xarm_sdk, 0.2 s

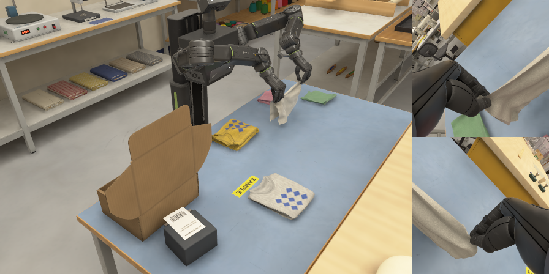R 485 -70 148, -1 0 -100, 100 6 -1, 0, tips 13 31 104, 18 37 104, 3 38 105, -11 38 102, -24 40 92. L 486 154 148, 0 0 -100, -100 4 0, 0, tips 14 -30 104, 18 -42 105, 4 -36 104, -11 -38 102, -23 -40 92. Base. Camera 1176 -1332 882, -56 63 -55, 76 64 -4
right.set_servo_cartesian([485.4, -69.8, 147.6, -179.5, 0.1, 93.2])
right.set_gripper_position(0)
right.move_thumb(12.7, 30.7, 104.4)
right.move_index(18.1, 36.6, 103.5)
right.move_middle(2.8, 38.5, 105.0)
right.move_ring(-10.5, 38.3, 102.3)
right.move_little(-23.6, 40.1, 92.2)
left.set_servo_cartesian([485.7, 154.0, 148.0, 179.8, 0.0, -92.0])
left.set_gripper_position(0)
left.move_thumb(14.3, -30.0, 103.8)
left.move_index(17.8, -41.6, 105.3)
left.move_middle(3.9, -35.5, 103.8)
left.move_ring(-10.9, -38.4, 102.5)
left.move_little(-22.7, -39.6, 92.0)
base.move(0.0, 0.0, 0.0)

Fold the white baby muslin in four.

right.set_servo_cartesian([519.9, -69.8, 132.3, -179.5, 0.1, 92.7])
right.move_thumb(14.9, 49.9, 96.3)
right.move_index(16.0, 28.6, 100.0)
right.move_middle(3.8, 33.7, 102.6)
right.move_ring(-10.5, 39.0, 102.3)
right.move_little(-23.3, 40.5, 92.2)
left.set_servo_cartesian([521.2, 154.1, 132.6, 179.8, 0.4, -92.0])
left.move_thumb(14.6, -47.8, 96.7)
left.move_index(16.3, -28.6, 99.1)
left.move_middle(4.1, -33.4, 102.8)
left.move_little(-22.6, -39.5, 92.0)
